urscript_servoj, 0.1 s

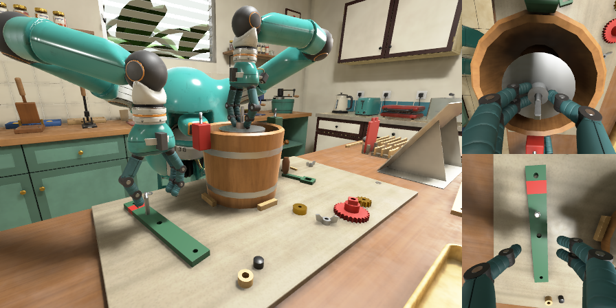R joints 129 58 -101 96 -72 75 122, 530 -136 94, -1 -2 -100, -47 88 -1, 56, tips 0 -37 146, 12 36 147, -12 36 147. L joints 136 64 -83 112 -63 88 93, 426 95 219, 0 -3 -100, 96 28 -1, 22, tips 0 21 145, 12 -19 146, -12 -18 146. Torso joints 385. Base. Camera 967 -123 296, -91 31 -28, 33 95 0
servoj([2.2568, 1.0205, -1.7571, 1.6737, -1.2491, 1.3162, 2.1230]) # right
rq_move(142) # right
set_thumb([0.000, -0.037, 0.146]) # right
set_index([0.012, 0.036, 0.147]) # right
set_middle([-0.012, 0.036, 0.147]) # right
servoj([2.3813, 1.1216, -1.4467, 1.9624, -1.1034, 1.5357, 1.6281]) # left
rq_move(211) # left
set_thumb([0.000, 0.021, 0.145]) # left
set_index([0.012, -0.019, 0.146]) # left
set_middle([-0.012, -0.018, 0.146]) # left
set_torso([0.385])
set_base([0.000, 0.000, 0.0000])

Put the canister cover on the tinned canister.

servoj([2.2562, 1.0200, -1.7571, 1.6725, -1.2489, 1.3163, 2.1222]) # right
servoj([2.3774, 1.1214, -1.4482, 1.9642, -1.1064, 1.5324, 1.6284]) # left
rq_move(241) # left
set_thumb([0.000, 0.006, 0.139]) # left
set_index([0.012, -0.008, 0.143]) # left
set_middle([-0.012, -0.008, 0.143]) # left
